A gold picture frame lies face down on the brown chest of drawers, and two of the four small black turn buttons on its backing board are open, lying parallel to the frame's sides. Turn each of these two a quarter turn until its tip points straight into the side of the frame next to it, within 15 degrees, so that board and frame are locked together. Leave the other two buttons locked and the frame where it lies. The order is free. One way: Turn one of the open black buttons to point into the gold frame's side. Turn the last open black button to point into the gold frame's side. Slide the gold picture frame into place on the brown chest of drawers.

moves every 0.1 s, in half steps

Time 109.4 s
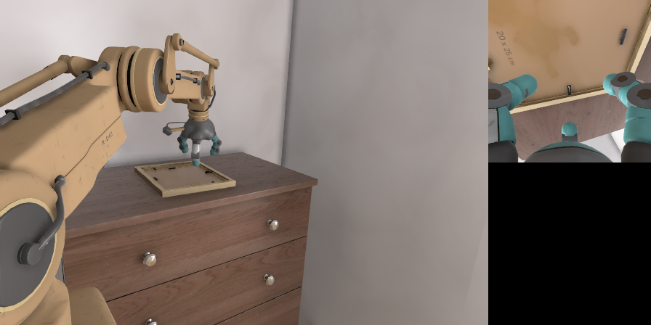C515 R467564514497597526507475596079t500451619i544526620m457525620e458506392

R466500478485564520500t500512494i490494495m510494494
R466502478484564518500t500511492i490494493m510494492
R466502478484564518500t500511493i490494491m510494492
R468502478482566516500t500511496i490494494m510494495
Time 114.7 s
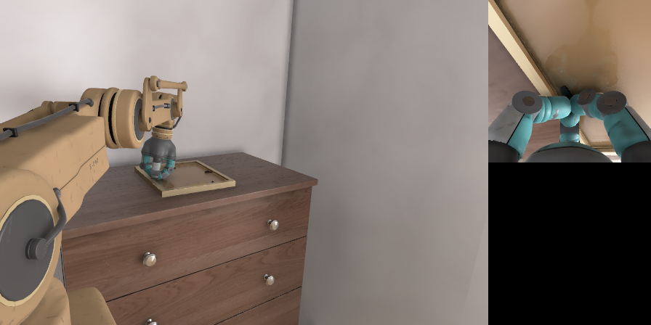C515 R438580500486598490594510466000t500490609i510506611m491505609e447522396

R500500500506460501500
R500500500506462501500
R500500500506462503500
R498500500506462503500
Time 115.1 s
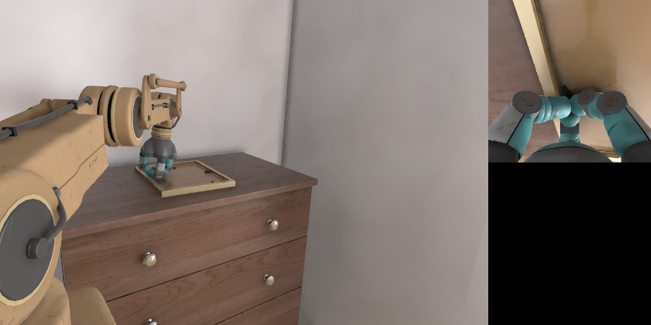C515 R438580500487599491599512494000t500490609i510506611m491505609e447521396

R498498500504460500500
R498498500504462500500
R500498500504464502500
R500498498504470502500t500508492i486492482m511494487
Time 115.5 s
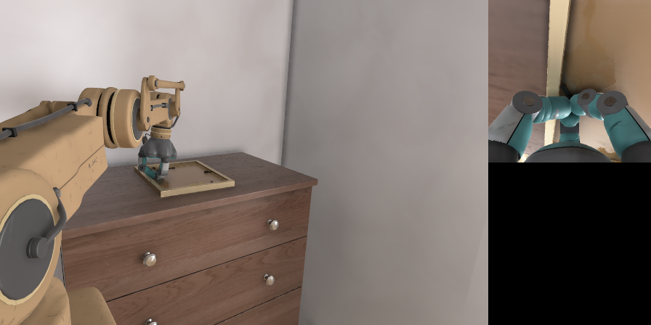C515 R438580500489599490597513521000t500491608i510506611m492504608e446522396

R500498500504476500500t500507493i487492484m510495489
R500496500502482500500t500506494i488492485
R500496498502484500500t500507493i487492483m509495488
R500498498502486500500m510494488
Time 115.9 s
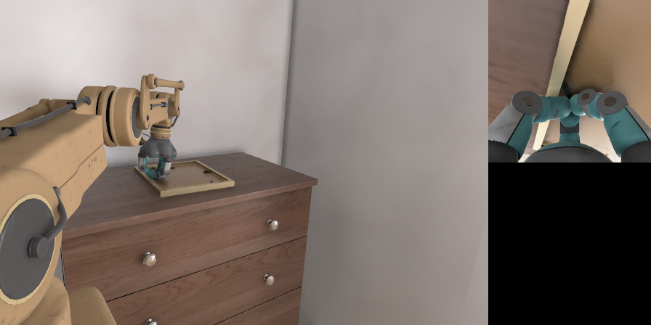C515 R438580500490599491593512534000t500490609i510506611m492504608e446522396

R500498498502484500500t500508492i486492481m511494486
R500500500502476500500t500509491i485491479m512493484
R500500500502466500500
R500500500504460498500t500510491
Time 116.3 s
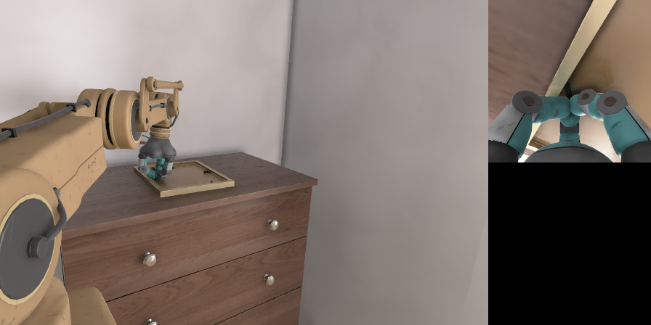C515 R438580500492599491585512552000t500490609i510506611m493504608e446523396

R500500498504460497500
R500500498502460496500
R500500500502458496500
R500500502502458498500
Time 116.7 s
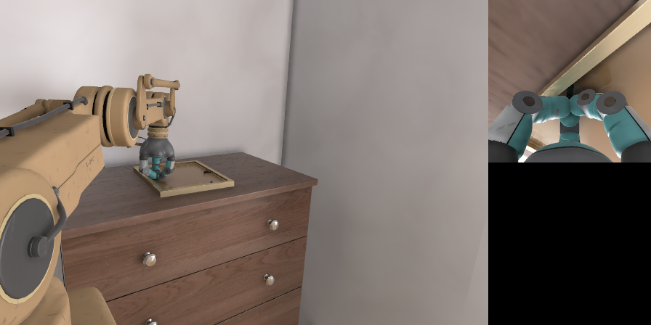C515 R438580500497600492565508575000t500490609i510506610m493504609e444522396

R500500500502460498500
R500500500502460500500
R498500500502462500500
R500500500500476500500
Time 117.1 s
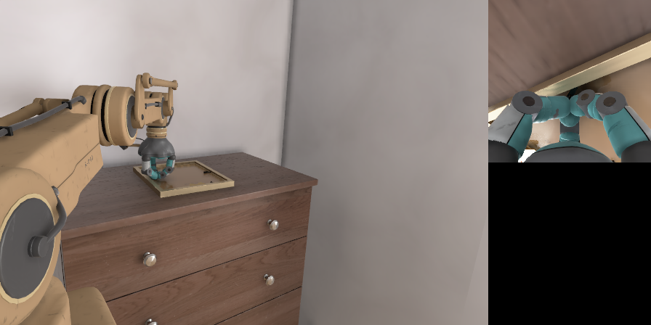C515 R438580501499600492542507590000t500490609i509505610m493504609e444521396

R500500498
R500500498
hold
Rt500508493i488493485m510494488
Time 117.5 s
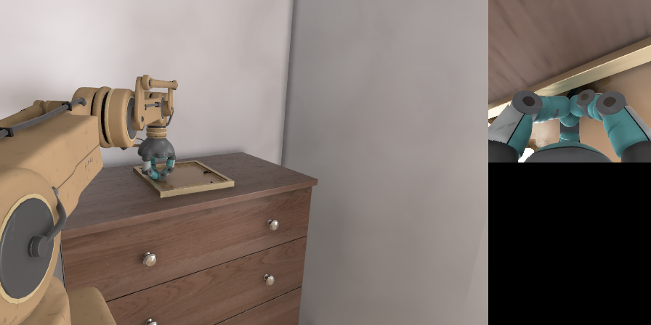C515 R438580500500600492541508591000t500490609i509505610m493504609e444522396

R500498500t500503497i495497495m504498496
R500496500t500499500i501500500m499500500
R500494498
R500492498t500497500i502501501m497502501
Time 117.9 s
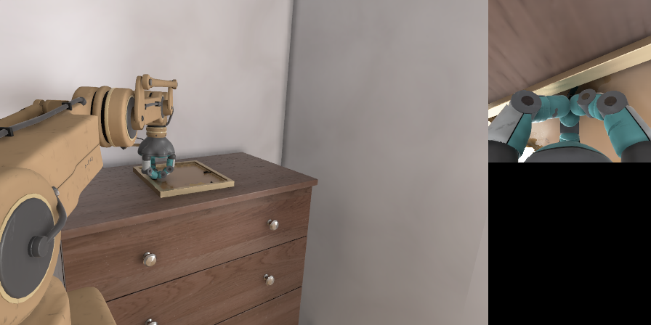C515 R438580500500600492541508591002t500489609i511506611m491505610e444522396

R500488498t500495500i503502501m496502502
R500482500500502500500t500496500i502501501
R500476498500514500500
R500472496500530500500
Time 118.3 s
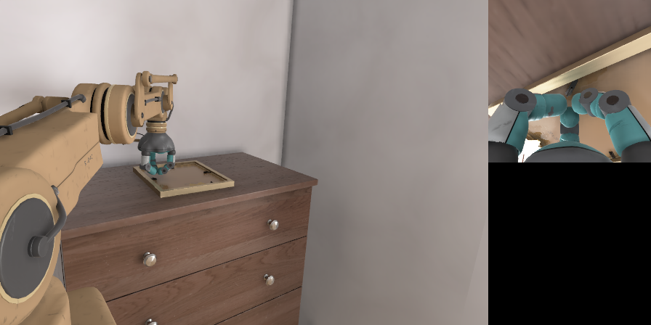C515 R438576500499600492547508588008t500485609i512507611m488507611e444521396

R501474494498554502500
R503480492496572503500
R503486490494582503500
R503488490494580501500
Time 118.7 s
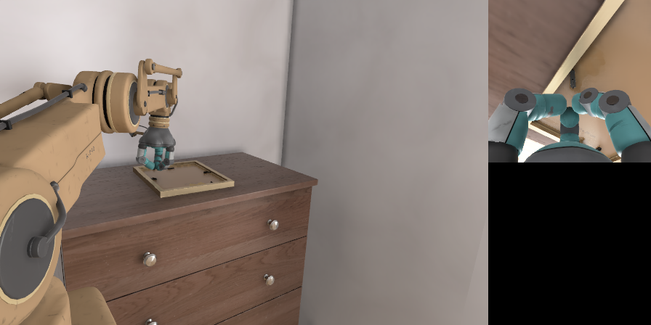C515 R438572499493599491585511552009t500485609i512507612m488507611e445515395

R503486492494564501500
R502488496496544502500
R502492498498522502500
R500496498
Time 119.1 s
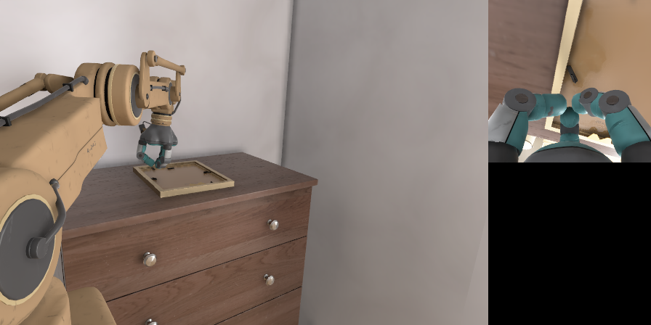C515 R439570498489599490596513527009t500485609i512507612m488507611e447512394

hold
R498500500500500500500
hold
hold
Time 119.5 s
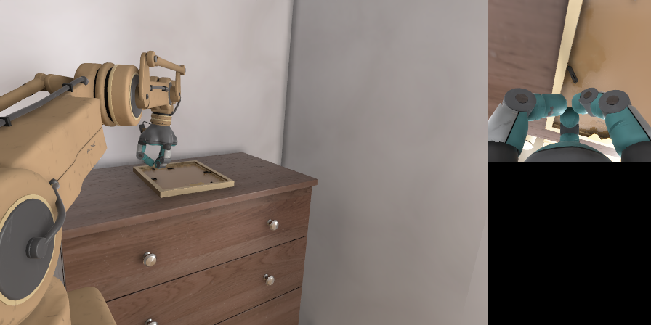C515 R439570498489599490596513526009t500485609i512507612m488507611e447512394

R496516502498506500500
R492532503498510500500
R489540507498512500500
R489538505498512500500
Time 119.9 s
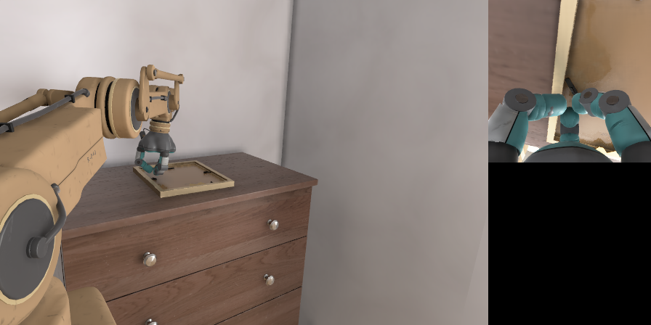C515 R437577499489599490597513519009t500485609i512507612m488507611e446518395

R494528503498508500500
R498518502
R500510500
R502508498
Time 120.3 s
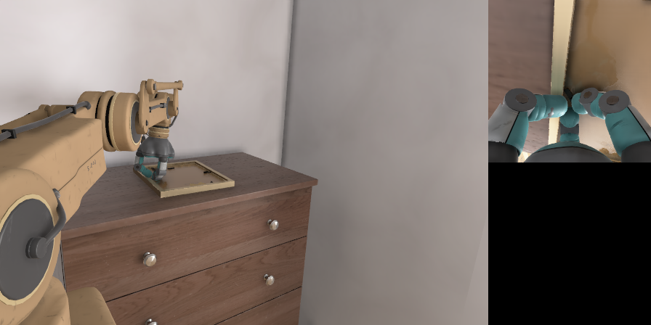C515 R436580499488599489598513517008t500486608i512507612m488507611e446524396

R502508500t500499502
Rt500498503
hold
Rt500497504
Rt500496504
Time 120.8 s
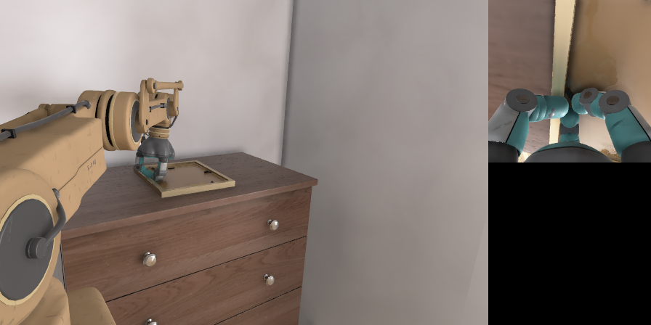C515 R436580499488599489598513517007t500487607i512507612m488507611e446523396

Rt500498503i499499499m501499499
Rt500502503i496498498m503498498
Rt500502502
Rt500502502i500500499m503498498
Rt500502501i500500499m503498498
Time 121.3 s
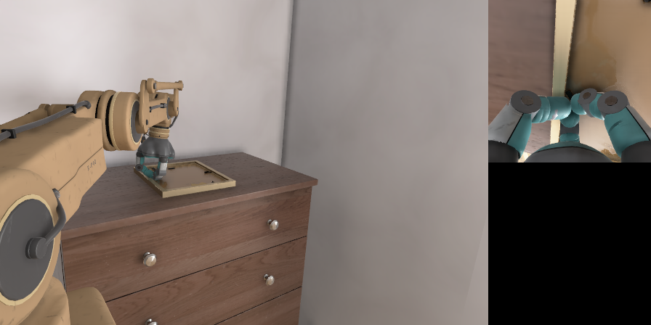C515 R436580499488599489598513517002t500491607i511506611m490506610e446524396

Rt500501501m500500501
Rm500500501
Rt500499500i495497496m504498496
Rt500504497i490494491m510494490
Rt500507493i486492484m514492483
Rm513492484
Rt500504497i490494490m510494489
Rt500499500i494496494m505497494
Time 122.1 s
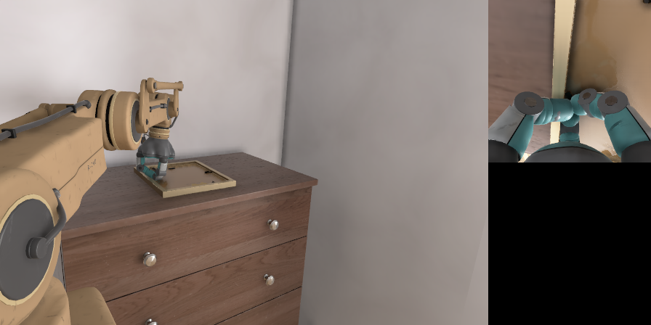C515 R436580499489599489598513517000t500492607i511506611m490506610e446523396

Rt500497502i497498498m502499498
hold
hold
Rt500499500i495497496m504498496
Rt500504496i490494489m509495489
Rt500507492i485491482m513492482
Rt500505495i488493487m511494487
Rt500501499i492495492m507496492
Rt500497502i496498497m503499497
Rt500497502i497498498m501499498
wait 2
Rt500502499i492496493m507496493
Rt500506495i488493486m512493486
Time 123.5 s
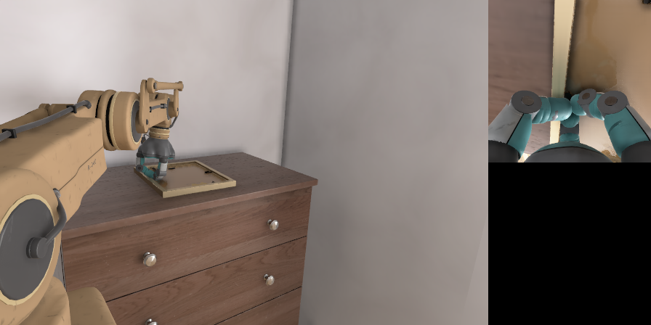C515 R436580499489599489598513517002t500491606i511506611m489506610e446523396

Rt500508492i485492482m514492482
Rt500504496i488493487m511494487
Rt500501500i492495492m507496492
Rt500497503i496498497m503498497
Ri498499498m502499498
hold
Rt500499500i495497496m504497496
Rt500503497i490494490m510494490
Rt500507493i485492483m514492483
Rt500505496i488493487m511494487
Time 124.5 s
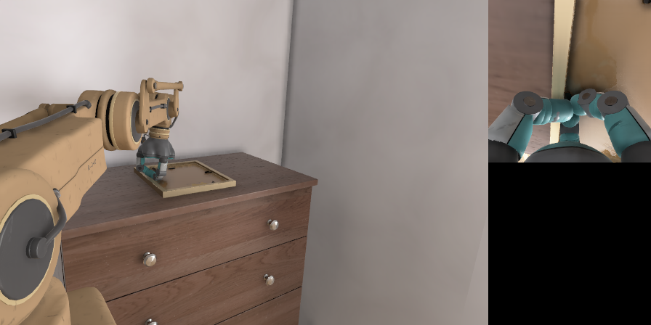C515 R436580499489599489598513517001t500492606i511506611m490506610e446523396

Rt500501499i492495492m507496492
Rt500497502i496498497m503498497
Rt500497503i498499498m502499498
hold
R500502500500498500500
R500502500502496500500t500502499i492496493m507496493
R500500500502492500500t500506495i487493487m512493486
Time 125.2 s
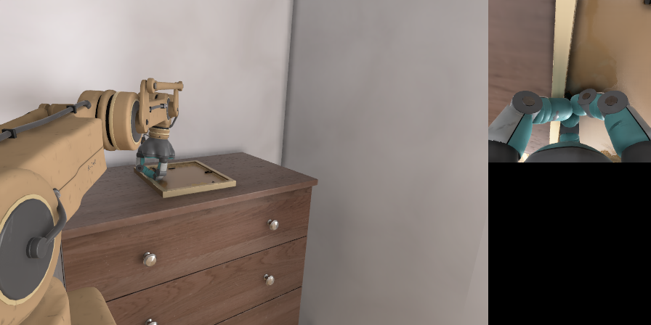C515 R436580499489599490597513518001t500492606i511506610m490506610e446522396

R500500498502488500500t500507493i485492483m514492482
R500500498502484500500t500504496i488493487m511494487
R500500498502480500500t500500499i492496492m507496492
R500500498502478500500t500497502i497498497m503498497
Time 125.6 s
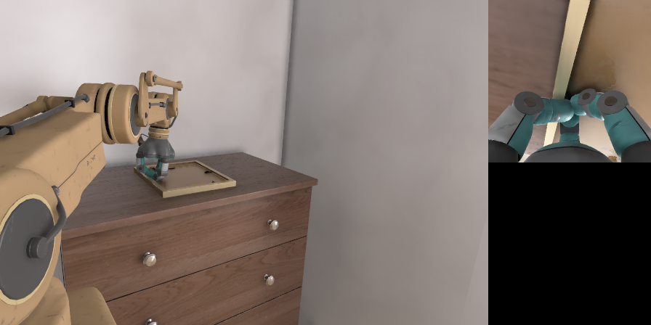C515 R436580499490599490595513529000t500493606i511506611m490506610e445521396

R500500498502478500500i498499498m502499498
R500500498502476500500t500498502
R500500500502478500500
R500500500502486500500
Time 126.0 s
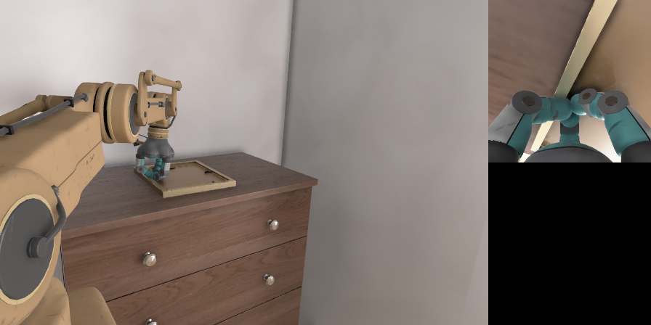C515 R437580499491599490589512544002t500491606i511506611m489506611e445520396

Rt500502498i492495492m507496492
Rt500506494i487493485m512493485
Rt500508493i485491482m514492482
Rt500504496i488493487m511493487
